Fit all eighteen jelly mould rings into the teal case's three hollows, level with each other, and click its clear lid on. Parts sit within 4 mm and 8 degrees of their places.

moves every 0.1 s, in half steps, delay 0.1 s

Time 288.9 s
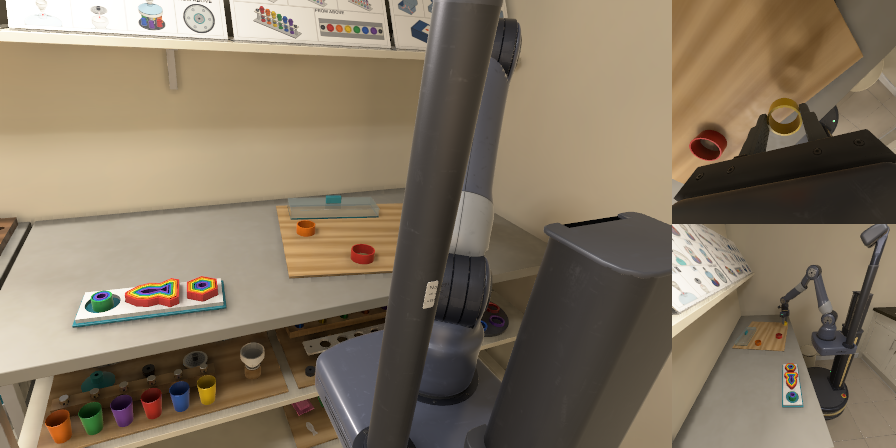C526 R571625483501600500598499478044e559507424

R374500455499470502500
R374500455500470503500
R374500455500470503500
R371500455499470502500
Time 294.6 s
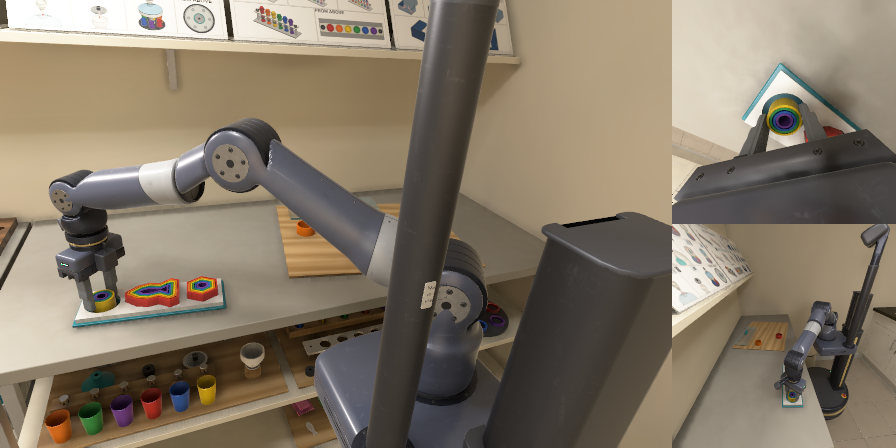C526 R392636421500600500532500595044e470548402

hold
R503488500
R504470501
R513454510500504500500
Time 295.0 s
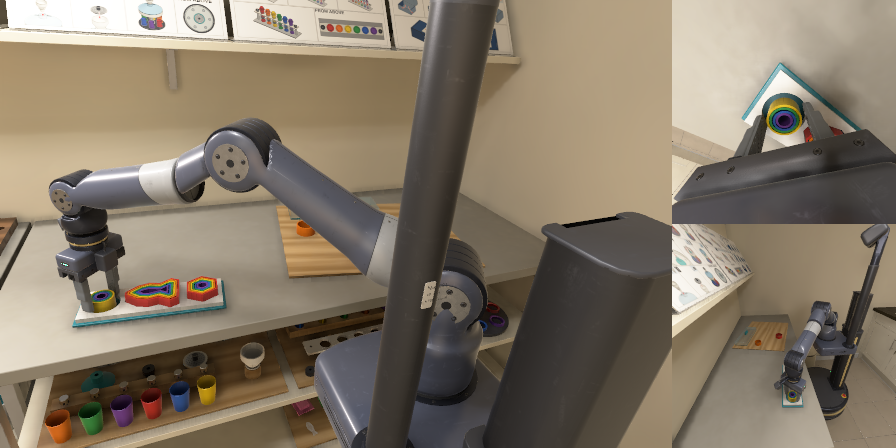C526 R393635421500600500532500595054e470547402

R526448525500506500512
R548458546500512500500
R571474569500518500500
R587490583500520500500
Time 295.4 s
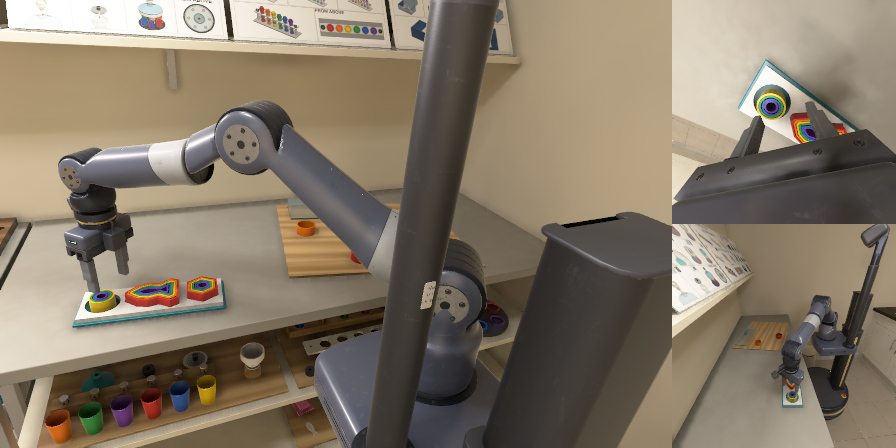C526 R398626426500600500537500593066e475539404

R595496589500522500500
R599498592501524498500
R597498594501524498500
R597500594500524500500
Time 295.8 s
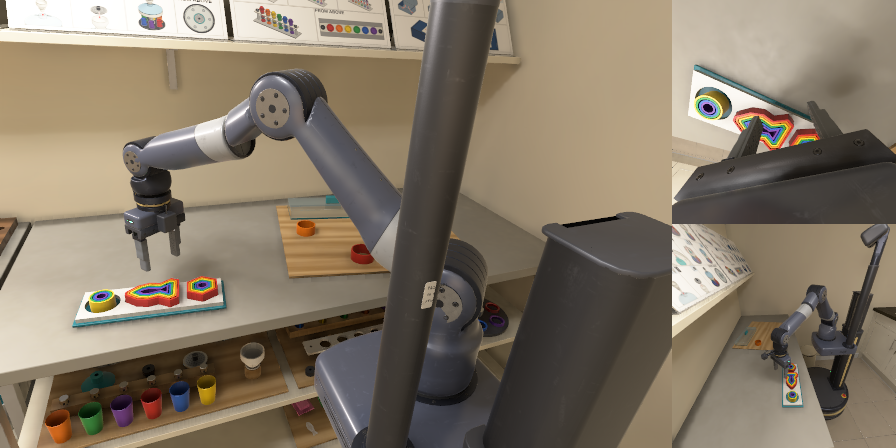C526 R418625446500600500552500585066e487529412

R599498595500524500500
R597498594500524500500
R599498595501524498500
R599498595501524498500
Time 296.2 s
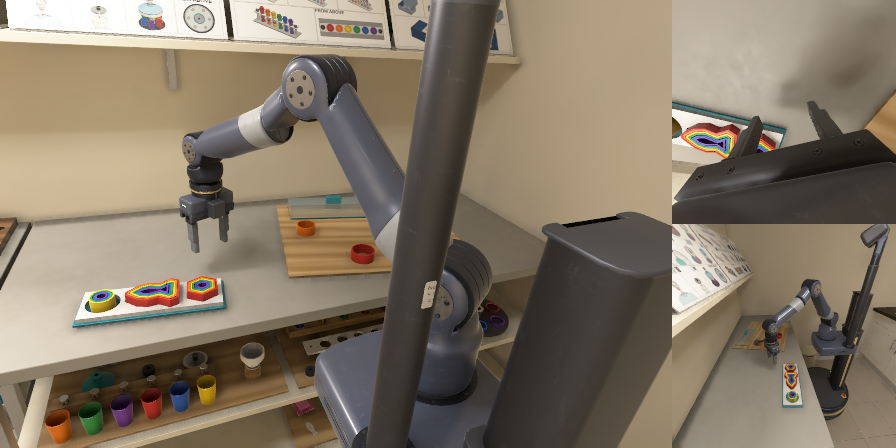C526 R438625466500600500567500574066e498524422

R597498594500524500500
R599498595500524500500
R599498592503524500500
R599498592503524500500
